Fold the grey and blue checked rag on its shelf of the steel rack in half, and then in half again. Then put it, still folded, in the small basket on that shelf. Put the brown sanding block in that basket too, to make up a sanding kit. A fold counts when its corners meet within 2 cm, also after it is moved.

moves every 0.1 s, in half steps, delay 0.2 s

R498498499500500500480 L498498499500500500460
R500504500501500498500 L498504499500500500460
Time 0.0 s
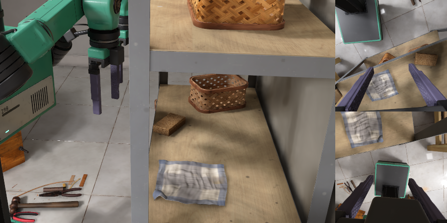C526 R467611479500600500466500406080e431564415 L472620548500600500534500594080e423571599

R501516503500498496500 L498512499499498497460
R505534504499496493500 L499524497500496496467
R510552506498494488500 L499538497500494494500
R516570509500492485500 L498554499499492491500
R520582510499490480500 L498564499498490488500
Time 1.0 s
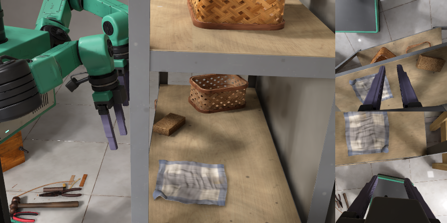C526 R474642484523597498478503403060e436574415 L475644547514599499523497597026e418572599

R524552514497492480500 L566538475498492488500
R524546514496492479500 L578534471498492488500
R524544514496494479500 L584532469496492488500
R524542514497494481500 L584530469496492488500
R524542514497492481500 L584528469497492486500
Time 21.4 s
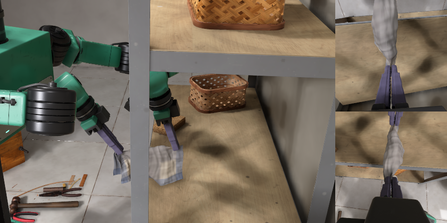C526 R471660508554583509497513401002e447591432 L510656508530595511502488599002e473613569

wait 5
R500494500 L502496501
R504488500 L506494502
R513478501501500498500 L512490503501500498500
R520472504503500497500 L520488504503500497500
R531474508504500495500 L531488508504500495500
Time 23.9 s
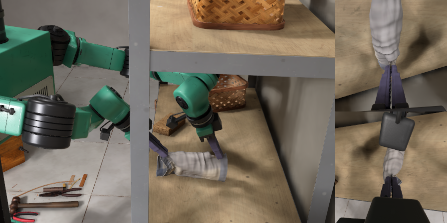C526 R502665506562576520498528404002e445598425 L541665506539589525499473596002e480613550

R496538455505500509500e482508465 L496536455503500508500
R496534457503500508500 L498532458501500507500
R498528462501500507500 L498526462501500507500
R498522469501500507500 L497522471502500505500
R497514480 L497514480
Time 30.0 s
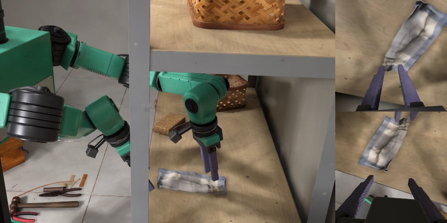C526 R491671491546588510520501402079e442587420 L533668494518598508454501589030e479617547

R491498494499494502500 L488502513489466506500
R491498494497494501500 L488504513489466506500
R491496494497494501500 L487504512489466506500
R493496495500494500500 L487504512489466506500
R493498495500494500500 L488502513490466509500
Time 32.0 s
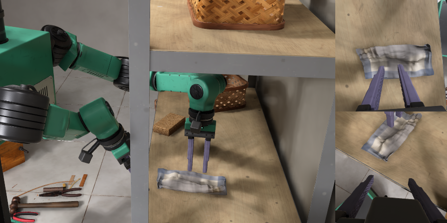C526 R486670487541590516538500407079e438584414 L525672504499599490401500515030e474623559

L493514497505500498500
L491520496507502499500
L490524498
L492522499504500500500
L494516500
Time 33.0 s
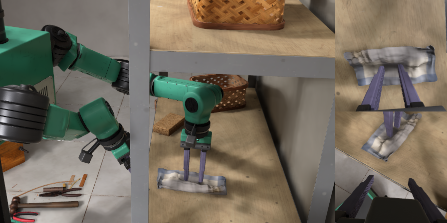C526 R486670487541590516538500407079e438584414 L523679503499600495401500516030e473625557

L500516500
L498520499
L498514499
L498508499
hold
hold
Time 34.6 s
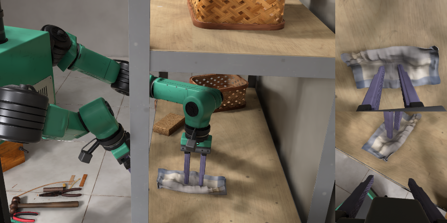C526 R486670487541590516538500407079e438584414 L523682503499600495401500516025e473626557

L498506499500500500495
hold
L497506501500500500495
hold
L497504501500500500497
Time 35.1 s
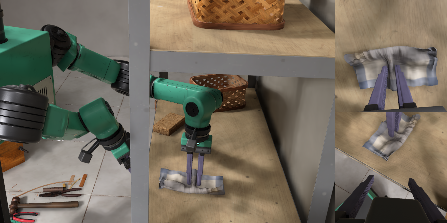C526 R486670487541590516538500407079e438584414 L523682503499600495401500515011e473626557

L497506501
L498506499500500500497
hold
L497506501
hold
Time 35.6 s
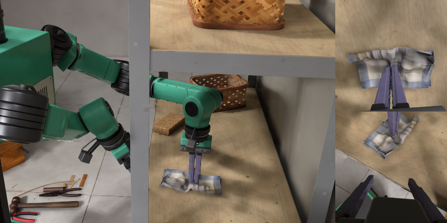C526 R486669487541590516538500407079e438584414 L523682503500600495401500515003e473626557

L497506501500500500497
hold
hold
L497506501500500500505
hold
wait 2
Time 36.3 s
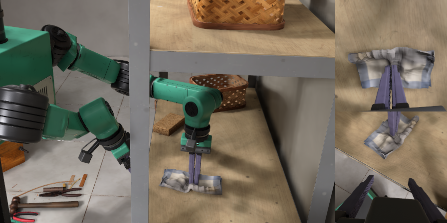C526 R486670487541590516538500407079e438584414 L523682503500600495401501515003e473626557

L497508501
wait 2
L497494501
L497488501
L498478499499500497500
L497468501500500496500
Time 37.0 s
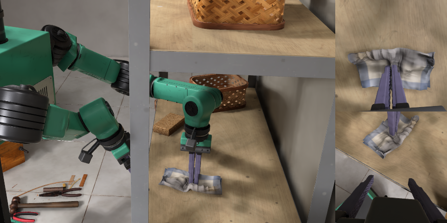C526 R486670487541590516538500407079e438584414 L523681503500600495401500515003e473625557

L497460501500500496500
L498456499500500496500
L500458500500500494500
L498466499500500496500
L498474499499500497500
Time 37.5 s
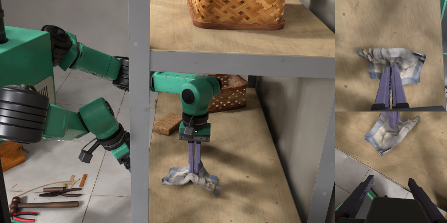C526 R486670487541590516538500407079e438584414 L523671503505600495401505515003e473623560

L498484499
L498492499
hold
hold
hold
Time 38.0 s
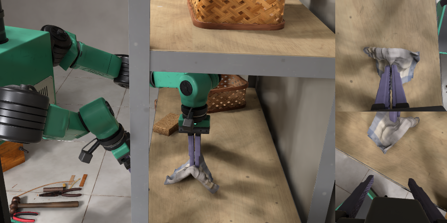C526 R486670487541590516538500407079e438584414 L523667503506600494401506515003e474621560

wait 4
L496492499500502496500
L496482499499506493500
L497468501497510492500
L500458500496514490500
L498458499496518488500
L498462499494524487500
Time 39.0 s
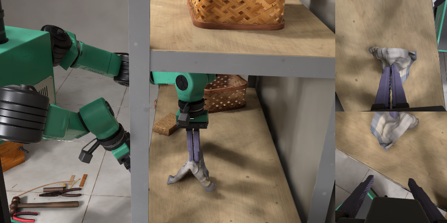C526 R486670487541590516538500407079e438584414 L523661503512599491403513522003e473620563

L498474499491528490500
L498486499490532492500
L500494500490534492500
L500496500490534492500
L498496499490532492500
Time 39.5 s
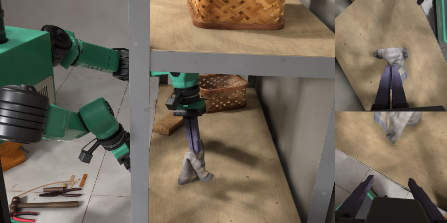C526 R486670487541590516538500407079e438584414 L523656503517596480415525546003e471618570

L496494499491532490500
L496496499489534489500
L498496499489534489500e485508516
L500496500490532487500
L498496499491530485500
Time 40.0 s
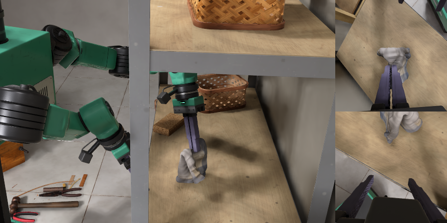C526 R486670487541590516538500407079e438584414 L523655503517592465436538567003e467619576

L498496499493528486500
L498496499494524489500
L498498499495516491500
L498498499496510494500
hold
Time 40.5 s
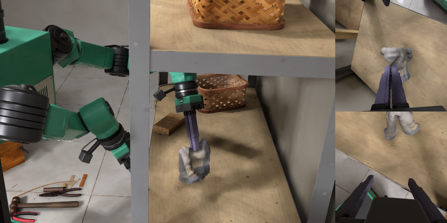C526 R486670487541590516538500407079e438584414 L523655503518587455458548577003e463619580

L498498499501502498500
hold
hold
hold
hold
hold
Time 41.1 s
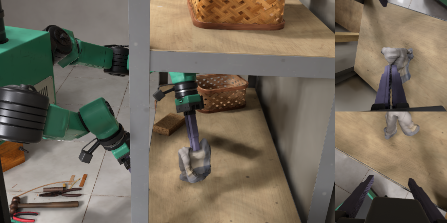C526 R486670487541590516538500407079e438584414 L523655503518587454461550577003e463619580

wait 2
L496502505
L493506512498500499500
L489512521496500499500
L485520531494500498500
L482528538493500497500
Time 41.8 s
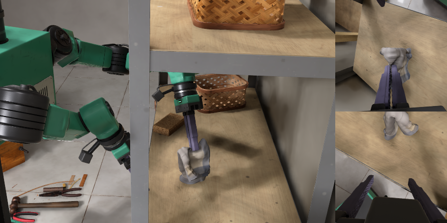C526 R486670487541590516538500407079e438584414 L522656505519586453461551577003e460619583

L481532542493500497500
L483534543494500498500
L485536542494500498500
L485536542494500498500
L484536539494500498500
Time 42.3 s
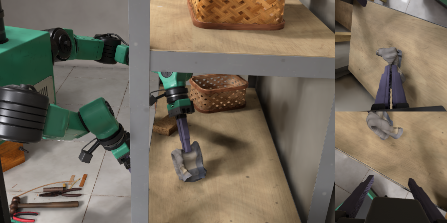C526 R486670487541590517538500407079e438584413 L518666517521582447462556573003e450611594

L484530534e485460516
L485524531499500497500e473516508
L485522537e456550508
L484520545500498500500
L484514539
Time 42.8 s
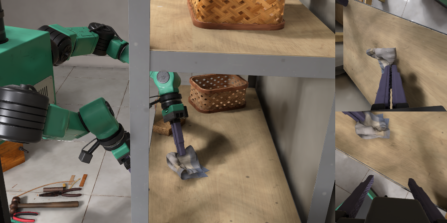C526 R486670487541590517538500407079e438584413 L514674527522580445463559572003e442610598

L485512531
L489508521
L493504512
L496502505
hold
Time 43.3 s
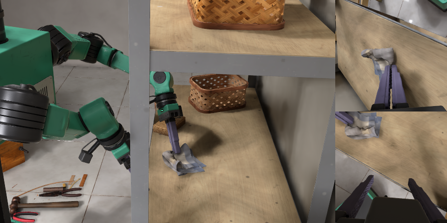C526 R486670487541590516538500407079e438584414 L511677534522580445463559571003e435615599

hold
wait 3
L498496499
hold
hold
hold
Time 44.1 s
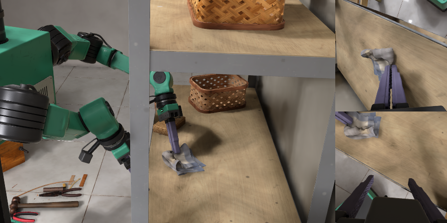C526 R486670487541590516538500407079e438584414 L511677534522580445463559572003e435615599

Le496518494
Le488542487
Le485556479
Le485560472
Le487558469
L498498499e489558463
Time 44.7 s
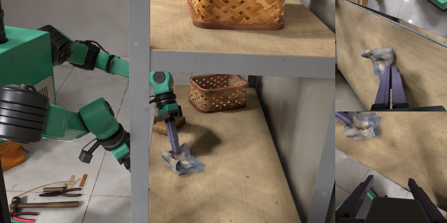C526 R486670487541590516538500407079e438584414 L511677535522580445463559571003e431626594

Le493544469
hold
hold
L498498499500500500521
hold
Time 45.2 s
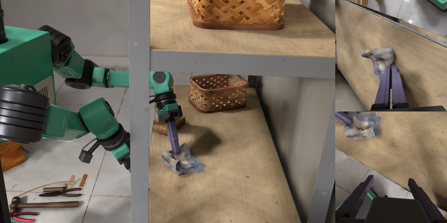C526 R486670487541590516538500407079e438584414 L511677534522580445463559571003e429634589

hold
hold
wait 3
L499492504
L497484507
L496476511502500501500
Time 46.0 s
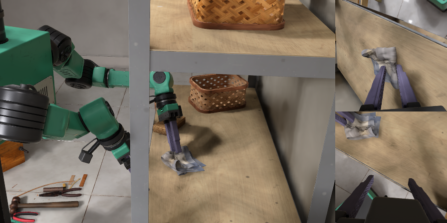C526 R486670487541590516538500407079e438584414 L511677535522580445463559571024e429634589

L497470512506500502526
L503468508513502505500
L513468501520502510500
L522472494526502510500
L529478488531504508510e583456493
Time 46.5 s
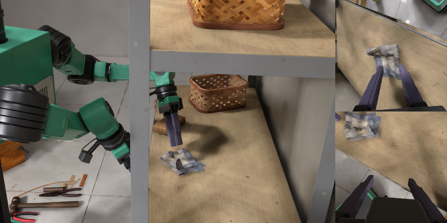C526 R486670487541590516538500407079e438584414 L512670537519585450461553576050e436628592

L533486483535506505500
L536492480533508503500
L538496475532512500500
L538498470533514498500
L535496471531514498500
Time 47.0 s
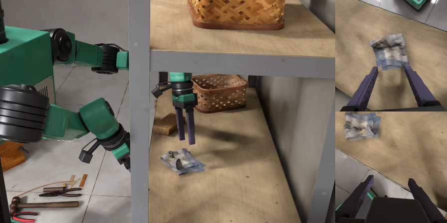C526 R486670487541590516538500407079e438584414 L521667533511597478463525589060e457622584

L530496473527512498500
L523496481520510497500
L514498486513506499500
L507498494507504499500
hold
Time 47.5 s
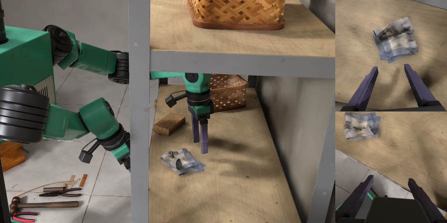C526 R486670487541590516537500407079e438584414 L530667527510600501473501596060e469622570

L498498499
hold
L498498499500500500470
L499498497500502500500
L499500497499506497500
L500506496499514497500
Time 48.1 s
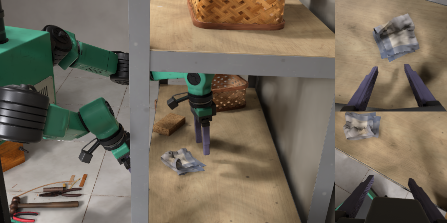C526 R486670487541590516538500407079e438584414 L530667527510599503475500597060e469622569

L500510496500520496500
L499512493499526493500
L499514491499532491500
L502516490499534491500
L502516490499534491500
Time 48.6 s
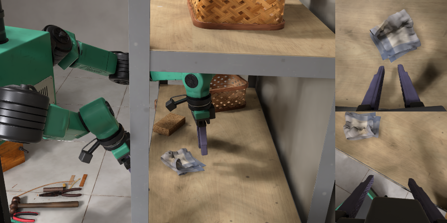C526 R486670487541590516538500407079e438584414 L531670525515599500493501600030e467622572

L501518492501530492500
L500520494500524494500
L500522496500518496500
L499522497500510496500
L499516497
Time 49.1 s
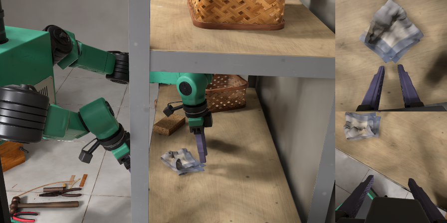C526 R486670487541590516538500407079e438584414 L531675523521598495521501598030e465623574

L498510499500502500500
L498504499
hold
hold
hold
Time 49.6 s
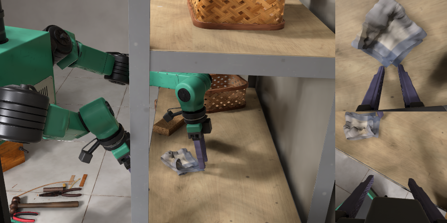C526 R486670487541590516538500407079e438584414 L531679523521598494524500597030e464624574

L498504499
L498512499
L497514501
L497508501
hold
hold
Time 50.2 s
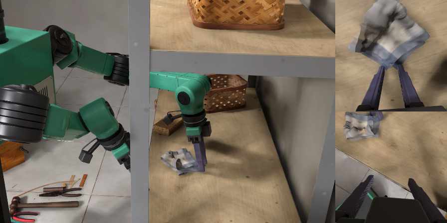C526 R486670487541590516538500407079e438584414 L531682523521597494524501597030e464625574

L498502499
hold
L498504499
L498504499500500500492
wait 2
L496502499500500500503
L497502497500500500497
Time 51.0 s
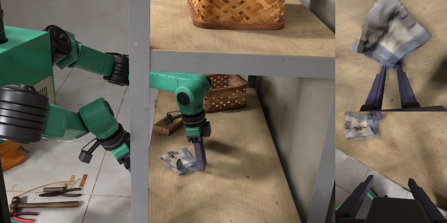C526 R486670487541590516538500407079e438584414 L531682523522597494524500597022e464625574

hold
L498504499
hold
L496504499500500500496
hold
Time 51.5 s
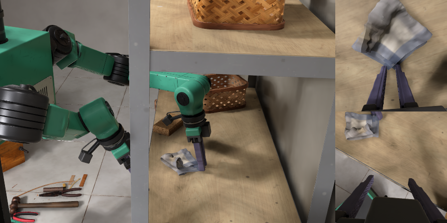C526 R486670487541590516538500407079e438584414 L531682523522597495524500597019e464625574

L497504497499500502495
hold
hold
L497504497500500500500
hold
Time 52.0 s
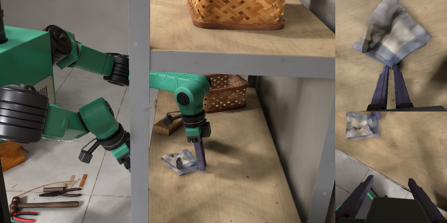C526 R486670487541590516538500407079e438584414 L531682523522597494524500597010e464625574

hold
L498494499
L498488499
L498480499500498500500
L497470501500496500526
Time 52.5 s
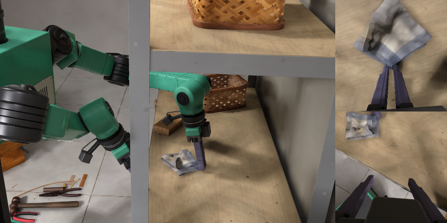C526 R486670487541590516538500407079e438584414 L531681522522597494524500597010e464625574

L491464507501492503500
L483462510500484504500
L476464516500476504500
L472466521500472506500
L469474522501468507500
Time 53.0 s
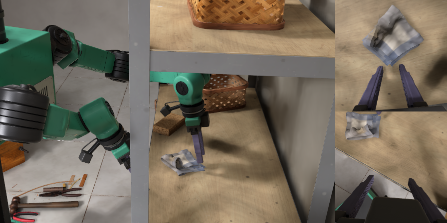C526 R486670487541590516538500407079e438584414 L528672525520598497512500599036e465622576

L470480520501468507500
L468488520500468506500
L470496520500466506500
L471498518498466506500
L471498518498468506500
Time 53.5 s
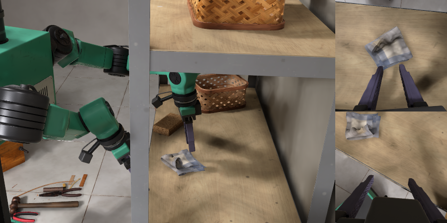C526 R486670487541590516538500407079e438584414 L520668531514599502481501598036e462619581

L474496517500472504500
L479496515500476504500e491502507
L485498511501482503500
L489500506501488503500
hold
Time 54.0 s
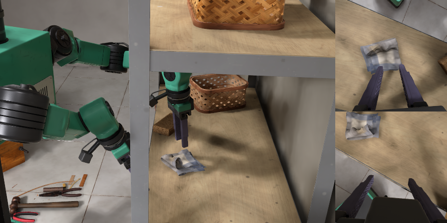C526 R486670487541590516538500407079e438584414 L514667535510599504457500590036e459619584

L497498501
hold
hold
L491502501501500498464
L481506503
L474510507
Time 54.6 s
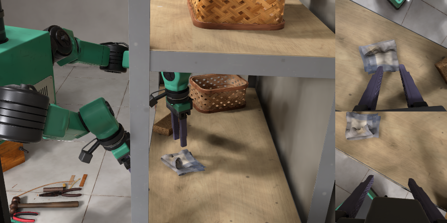C526 R486670487541590516538500407079e438584414 L513668536509599505455500589034e459618585

L468516509498500499500
L469520507
L472522506
L482524501
L492526499
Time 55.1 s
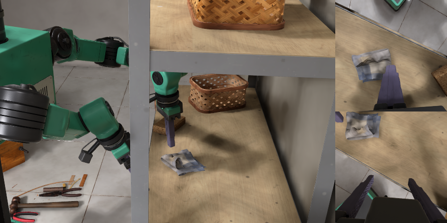C526 R486670487541590516538500407079e438584414 L506673538510599504455501589000e453615590

L499524493
L502520490
L505512487
L506504485
L504500489
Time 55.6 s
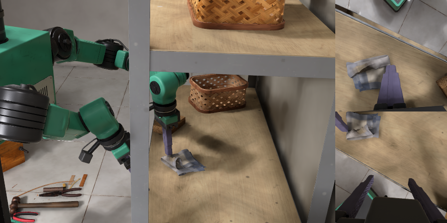C526 R486670487541590516538500407079e438584414 L506679536509599504455500589000e454618588

L503500493
hold
L499498497
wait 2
L502488505
L506480511499500502500
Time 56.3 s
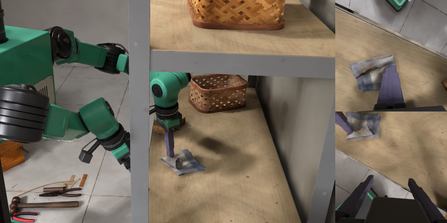C526 R486670487541590516538500407079e438584414 L507680534510599504455500589000e455620587

L513480527
L518484542499500504500
L519492549
L520502547499500502500
L512514533501500503500
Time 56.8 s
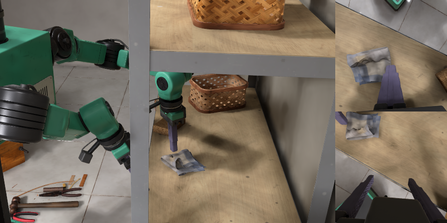C526 R486670487541590516538500407079e438584414 L510676541507600503455501589000e454615590

L506522517499500502500
L504520501499500502500
L507512488
L510504480
L509500478500500500500
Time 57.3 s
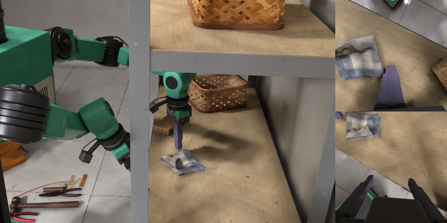C526 R486670487541590516538500407079e438584414 L514680547505600502455500589000e454617589

L509498478
L510498476
L507498481
L505498487
L503498493
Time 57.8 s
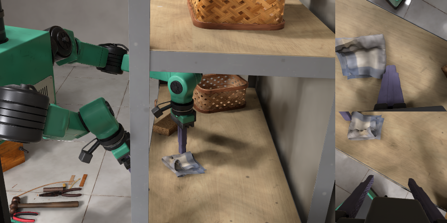C526 R486670487541590516538500407079e438584414 L517681541505600502455500589000e458621584

hold
hold
hold
L498494499
L498490499498500499500
L499486497496500499500
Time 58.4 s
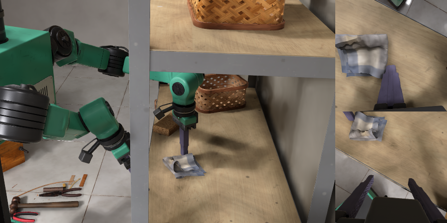C526 R486670487541590516538500407079e438584414 L517681540505600502455500589000e458621583

L500484496496500499500
L502488490496500499500e502508494
L504494484
L502502484498500499500
L503506486498500499500
